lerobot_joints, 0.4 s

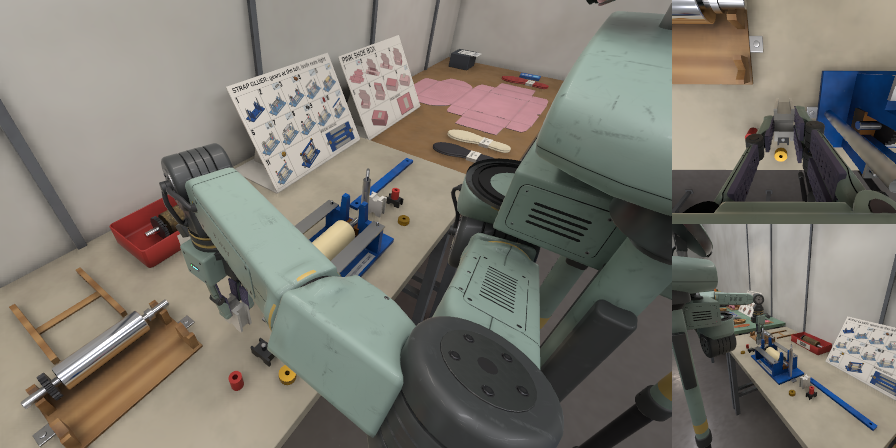R joints -103 109 81 119 69 88 -17, 538 263 902, 0 0 -100, -1 -100 0, 23. Torso joints 605. Base. Camera 195 463 1385, 44 -62 -65, -81 -59 3
{"j1.pos": -103.1, "j2.pos": 109.1, "j3.pos": 81.2, "j4.pos": 118.9, "j5.pos": 69.1, "j6.pos": 88.2, "j7.pos": -16.6, "grip.pos": 20, "t1.pos": 605.1, "forward.pos": 0.0, "left.pos": 0.0, "turn_left.pos": 0.0}

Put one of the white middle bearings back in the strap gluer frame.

{"j1.pos": -101.2, "j2.pos": 111.7, "j3.pos": 66.9, "j4.pos": 113.7, "j5.pos": 60.2, "j6.pos": 100.8, "j7.pos": -19.4, "grip.pos": 12, "t1.pos": 606.2, "forward.pos": 0.0, "left.pos": 0.1, "turn_left.pos": 0.0}
